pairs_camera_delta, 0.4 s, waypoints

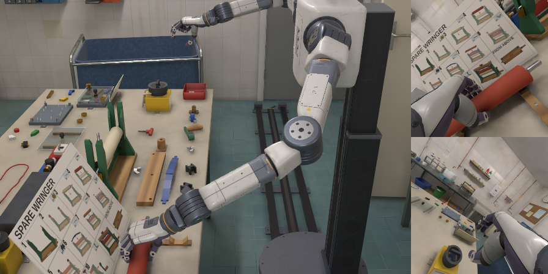R -109 -420 2053, -47 75 46, -87 -48 -11, 52, tips 15 13 124, 24 80 125, 7 80 125, -10 40 66, -22 39 59. L -175 309 1249, -23 86 45, 97 23 6, 40, tips 16 -17 125, 21 -72 126, 4 -72 126, -12 -72 121, -27 -69 109. Base. Camera 882, -2 -89 -45

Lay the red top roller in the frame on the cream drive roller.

R: position x=+2 y=-1 z=+1 rotation rx=+0.0 ry=+0.0 rz=+0.1 thumb thumb_x=+0 thumb_y=+0 thumb_z=+0 index index_x=+0 index_y=+1 index_z=+0 middle middle_x=+0 middle_y=+0 middle_z=+0 ring ring_x=+0 ring_y=+0 ring_z=+0 little little_x=+0 little_y=+0 little_z=+0 | L: position x=-4 y=-86 z=-32 rotation rx=+0.1 ry=-0.3 rz=+0.1 grip=-14 thumb thumb_x=+0 thumb_y=-23 thumb_z=-5 index index_x=+0 index_y=+12 index_z=-3 middle middle_x=+0 middle_y=+6 middle_z=-2 ring ring_x=+0 ring_y=+2 ring_z=+0 little little_x=+0 little_y=+1 little_z=+0 | base forward=+0 left=+0 turn_left=+0.0
